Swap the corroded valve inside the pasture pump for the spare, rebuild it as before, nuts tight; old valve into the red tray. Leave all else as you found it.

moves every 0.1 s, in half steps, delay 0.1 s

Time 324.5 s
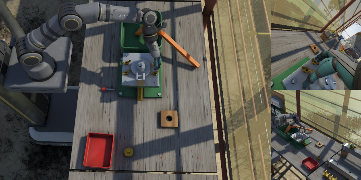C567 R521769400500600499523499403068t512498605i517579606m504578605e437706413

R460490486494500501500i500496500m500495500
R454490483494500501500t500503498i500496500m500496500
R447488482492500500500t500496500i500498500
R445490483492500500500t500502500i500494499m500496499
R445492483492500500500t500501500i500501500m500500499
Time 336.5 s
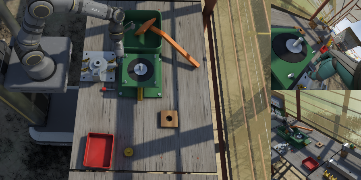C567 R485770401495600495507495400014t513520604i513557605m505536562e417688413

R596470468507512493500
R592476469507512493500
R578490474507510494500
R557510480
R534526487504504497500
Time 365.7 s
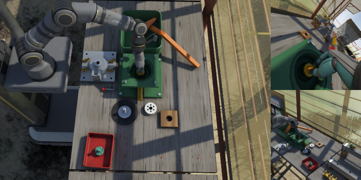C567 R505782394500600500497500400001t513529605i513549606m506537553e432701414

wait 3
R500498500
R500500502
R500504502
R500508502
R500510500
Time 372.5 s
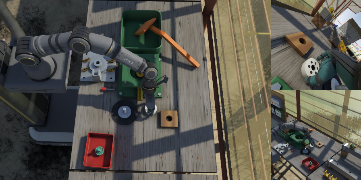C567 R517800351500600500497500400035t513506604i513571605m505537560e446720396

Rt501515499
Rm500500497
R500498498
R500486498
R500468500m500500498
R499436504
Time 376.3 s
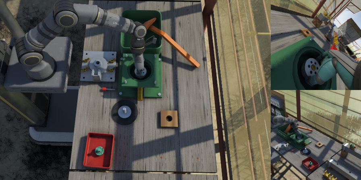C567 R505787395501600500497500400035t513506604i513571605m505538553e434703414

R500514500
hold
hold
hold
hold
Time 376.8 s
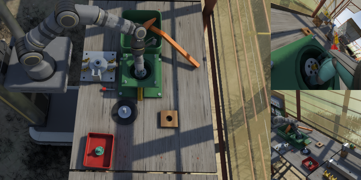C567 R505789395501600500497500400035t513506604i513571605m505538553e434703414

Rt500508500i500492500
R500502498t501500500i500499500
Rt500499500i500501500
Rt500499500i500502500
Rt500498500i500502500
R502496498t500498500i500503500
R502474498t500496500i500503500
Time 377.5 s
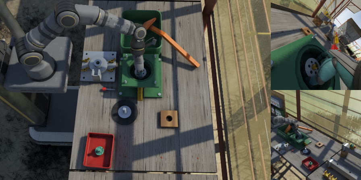C567 R505789395501600500497500400040t513503604i513574605m505538553e434703414

R502450498t500498500i500503500m500499503
R500434498m500499506
R500432498m500499506
R500448498m500500505
Rm500500504
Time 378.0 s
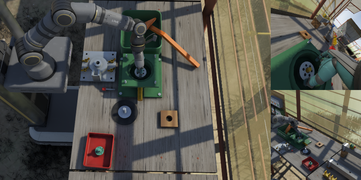C567 R505780395501600500497500400043t513501604i513577605m505536559e432700414

hold
R500496500
hold
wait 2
R491496477t500503500i500497500
R482494455t500509500i500492500
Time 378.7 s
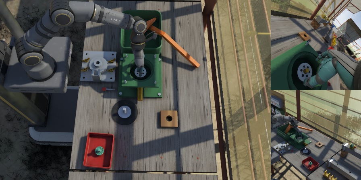C567 R505777395501600500497500400043t513501604i513577605m505536562e431699413

R467494421t500512500i500488500
R458496394t500503500i500497500
R450498376t500507500i500494500m500500498
R446500368t500501500i500497500m500500501
R444508365t500503500m500500501
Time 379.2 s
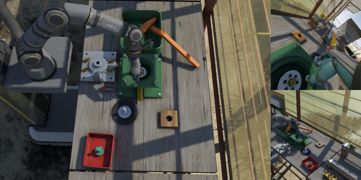C567 R498777378501600500497500400027t513512604i513567605m505536561e426693407

R444518367500500502500i500497500
R447536372t500507499i500492499m500500499
R451552383t500501500i500498500m500501500
R463556408i500502500
R472552432m500500501
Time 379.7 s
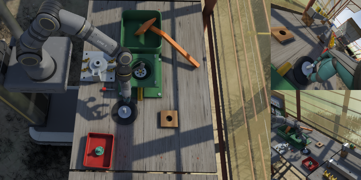C567 R488782354500600501497501400021t513515604i513561605m505537562e425692400

R484536460498500500500t500499500
R492520479
hold
hold
hold
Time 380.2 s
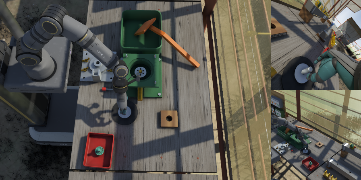C567 R486788348500600500497500400024t513514604i513564605m505536563e427693399

hold
R500510500t500505500i500495500
R500522500
R500532500t500505500i500495500
R500534500t500504500i500495500
R500524500t500504500i500495500
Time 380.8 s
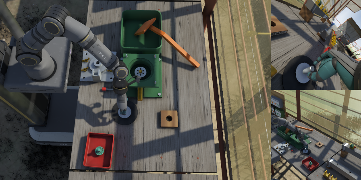C567 R485792348500600500497500400015t513519604i513558605m505536563e429695400

Rt500504500i500495500
Rt500504500i500495500
Rt500504500i500495500
Rt500504500i500494500
Rt500504500i501494500
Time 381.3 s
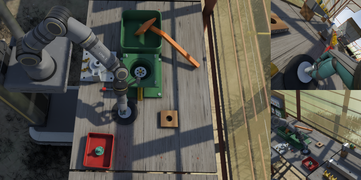C567 R485794348500600500497500400007t513524605i513551606m505536563e430696400

Rt500501500i500498500
Rt500504499i501495498m500500499
Rt501509497i502491496m500500497
Rt501511497i502489496
Rm500500497
R502498500t501511497i501489496m500500497
R502484498
R502466498m500500497
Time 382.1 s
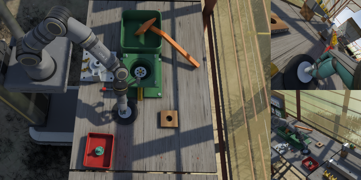C567 R485794348500600500497500400004t513526604i513549605m505537558e430696400

R502434500e465468489
R501404504
R504376507m500500498
R506364517
R520376547
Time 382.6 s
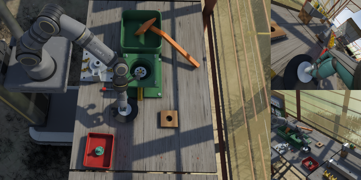C567 R486779348500600500497500400005t513526604i513549605m505537555e421689398

R533400579m500501498
R545430609
R553452626
R556470635
R557484639
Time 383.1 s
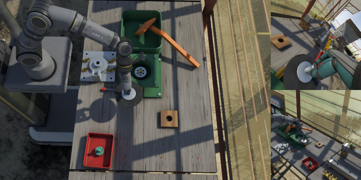C567 R493763365500600500497500400005t513526604i513549605m505538553e419688403

R557494639
R554502634
R545518611
R533534583
R521544551
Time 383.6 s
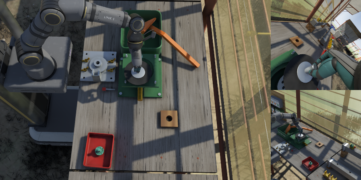C567 R502762388500600500497500400005t513526604i513549605m505538553e425693409

R509542525
R504530509
hold
hold
hold
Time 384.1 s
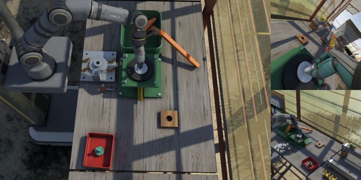C567 R505769394500600500497500400005t513526604i513549605m505538553e429697412

hold
hold
R500496498504500499500
R499498496
R497502496504500497500
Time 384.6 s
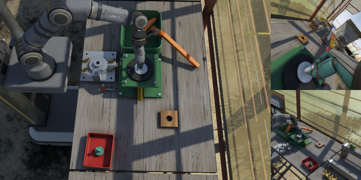C567 R505769394500600500497500400005t513526604i513549605m505538553e429697412

R497508496
R498510498
R500512498502500500500
hold
hold
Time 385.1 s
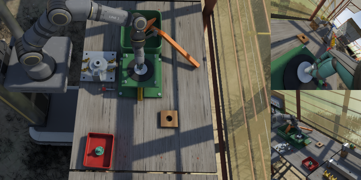C567 R505771394501600502497502400005t513526604i513549605m505538553e429697412

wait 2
R500502500t501509498i501492498
Rt500503499i500497499
Rt500499500i500501500
Rt500498500
Rt500498500i500502500
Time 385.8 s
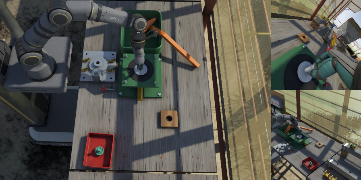C567 R505772394501600502497502400007t513524605i513551606m505538553e429697412

R500498498t500498500i500502500
R500486498t500496500i499506500m500500501
R500470498t500498500i500505500m500501503
R500460498i500504500m500499505
R500460498m500497505
R500472498m500499505
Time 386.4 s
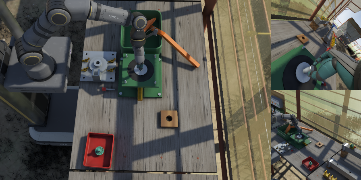C567 R505767394501600502497502400013t513521605i513557606m505537558e428696411

Rm500500504
hold
Rm500500502
R500498500
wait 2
Rt500497501i500505501m500500504
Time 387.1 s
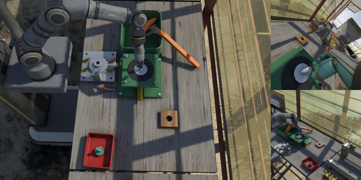C567 R505765394501600502497502400013t513521605i513557606m505536562e427695411

Rt500487502i500515502m499504519
Rt500477500i503524500m498523536
Rt500474498i504524498m498544537
Rt500480497i504517497m499544523
Rm500532507
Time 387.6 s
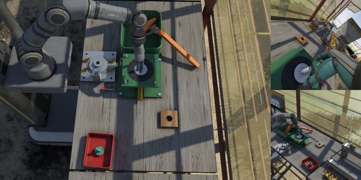C567 R505765394501600502497502400073t512494604i516586605m503573605e427695411

Rm500516500
hold
R498500498t500506501i500497501m500498499
R482504504498498500500t500512501i500492501m500491500
R462510512498494500500t500515501i500488501m500489500
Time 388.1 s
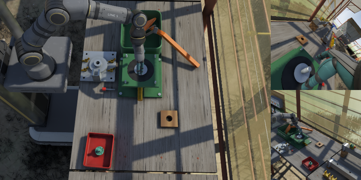C567 R504765394501600502497502400076t513496604i517585605m503584605e427695411

R433520522496490501500t500512500i501489500m500488500
R408526529494488501500t500504500i501490500m500489500
R391532535494486501500t500505500i500497500m500495500
R381536537492484502500t500503500i500496500m500496500
R377538538493484504500t500504500i499500500m500500499
